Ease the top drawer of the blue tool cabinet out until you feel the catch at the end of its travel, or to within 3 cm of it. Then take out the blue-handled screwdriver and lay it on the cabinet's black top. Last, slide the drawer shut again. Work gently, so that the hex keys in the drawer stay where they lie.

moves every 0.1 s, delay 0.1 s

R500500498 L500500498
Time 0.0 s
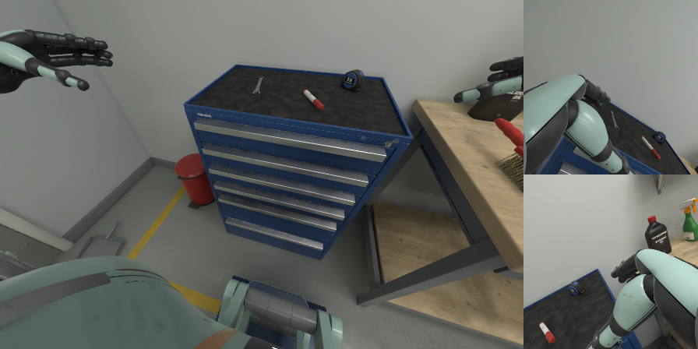C547 R588526324458550576583487554096t515488623i521606624m504606625r487607622e637556231 L427523339593528522517520403096t515512623i521394624m504394625r487393622e377588266

R500499498 L501501501502499501500t500497501i500503501m500504500r500504500
L503505506504498502500t500493501i500507501m500507500r500507500
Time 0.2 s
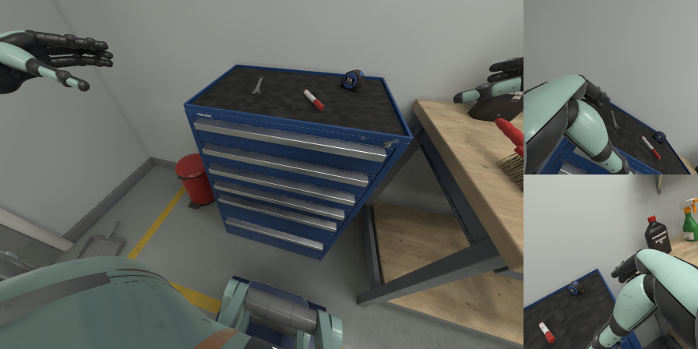C547 R588526324458550576583488554096t515488623i521606624m504606625r487607622e637556231 L427523339593528522517520404096t515512623i521394624m504394625r487393622e377588266

L509512514508496504500t500490501i500510501m500510500r500510500
L514519523513493507500t500489500i500510500m500511500r500511500
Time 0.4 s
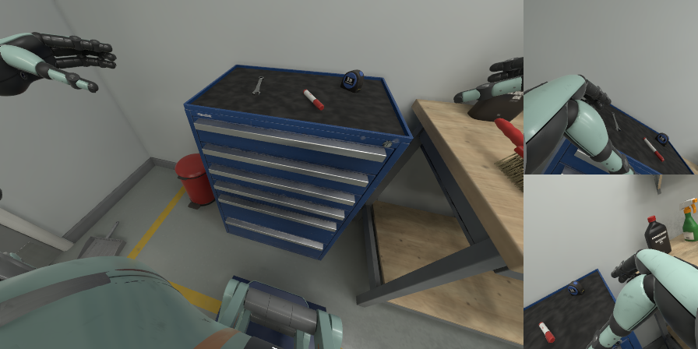C547 R588526324458550576583488554096t515488623i521606624m504606625r487607622e637556231 L428524341592529525519524405093t515507624i521400626m504399625r488399622e377589266

L519526530517490511500t500489500i500510500m500511500r500511500
L523532536520488513500t500489500i500510500m500511500r500511500
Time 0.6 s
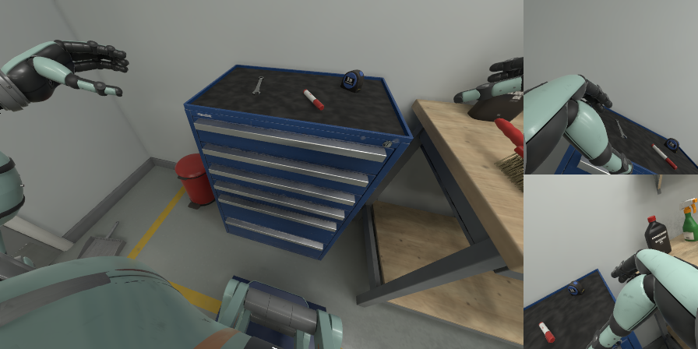C547 R588526324458550576583488554096t515488623i521606624m504606625r487607622e637556231 L432529347589532534522535409079t515500624i521407625m504406625r488406622e380592265

L524536536522487514500t500494500i500503500m500502500r500506500
L523538533523487514500t501478499i500511500m500506500r500505500
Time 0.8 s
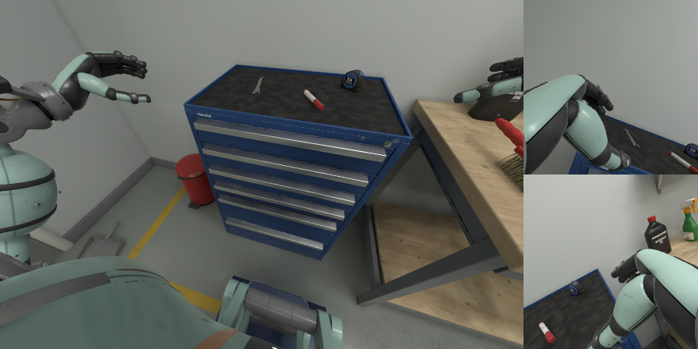C547 R588526324458550576583488554096t515488623i521606624m504606625r487607622e637556231 L437537356582534546525551418066t515494624i521413626m504413625r488412622e383597265

L522539527523487515500t500498500i500501500m500502500r500501500
L521539522523486515500t500497500i500502500r500502500
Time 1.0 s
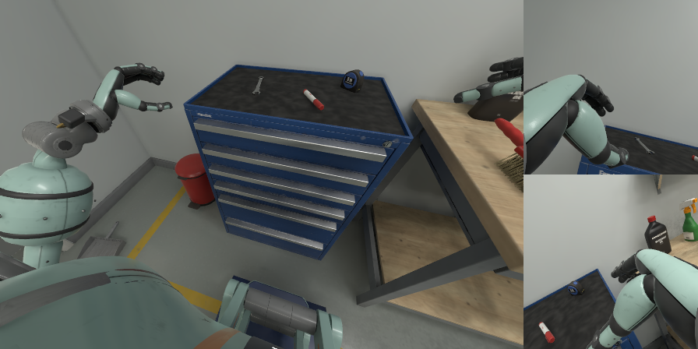C547 R588526324458550576583488554096t515488623i521606624m504606625r487607622e637556231 L442545363573533560526567430054t516484624i521417626m504414625r488414622e389603263

L519539515523486515500t499508500i500499500m500502500
L517539510523486515500
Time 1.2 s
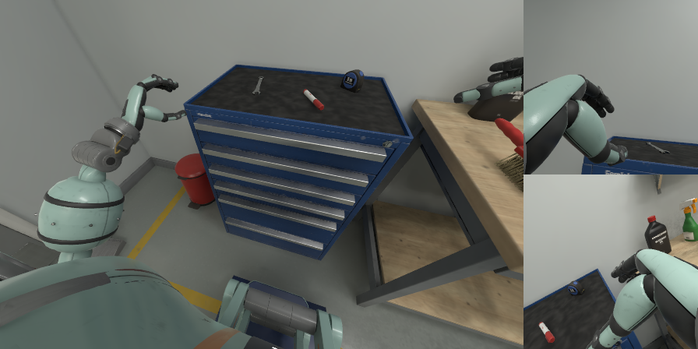C547 R588526324458550576583488554096t515488623i521606624m504606625r487607622e637556231 L446554368563530572524580446056t515486624i521416626m504415625r488415622e398610260

L515540504523486515500t500503500r500501500
L514540499523487514500
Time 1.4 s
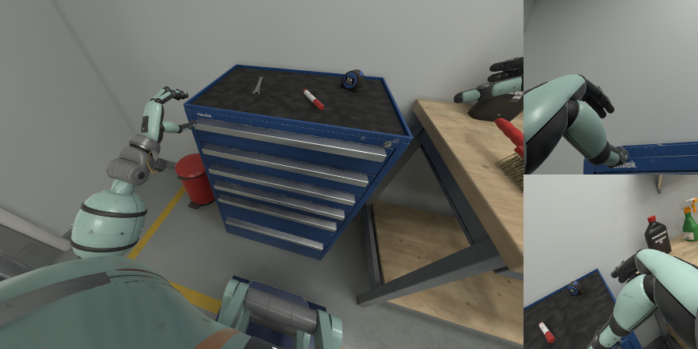C547 R588526324458550576583488554096t515488623i521606624m504606625r487607622e637556231 L449562371552523582519591463058t515489624i521417626m504416625r488416622e405615256

L511537495521488513500
L509533494518489512500
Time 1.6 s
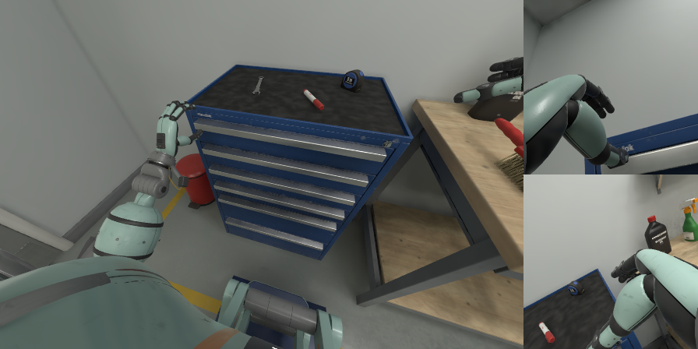C547 R588526324458550576583488554096t515488623i521606624m504606625r487607622e637556231 L452570370542514590512597480058t515490624i521417626m504417625r488416622e411618251

L507526494514491509500
L504517496510495506500
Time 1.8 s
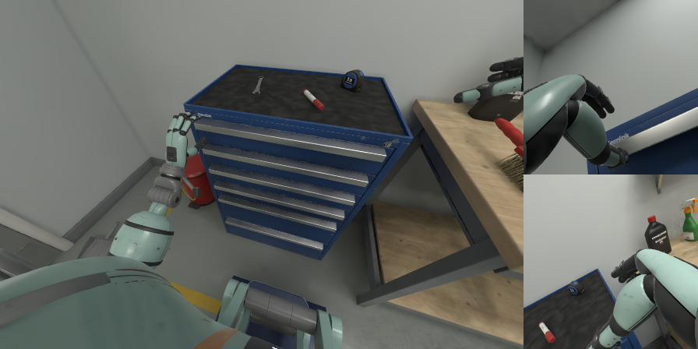C547 R588526324458550576583488554096t515488623i521606624m504606625r487607622e637556231 L454577369534505594504600493058t515490624i521417626m504417625r488416622e414619247

L501508497505498504500
L500502498502499502500
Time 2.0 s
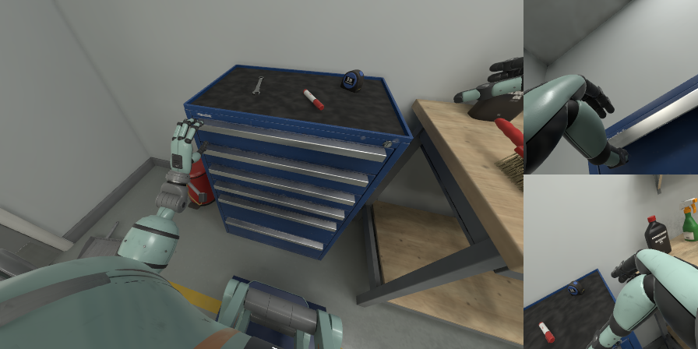C547 R588526324458550576583488554096t515488623i521606624m504606625r487607622e637556231 L454580369531500595501600499058t515490624i521417626m504417625r488416622e416620246

hold
hold
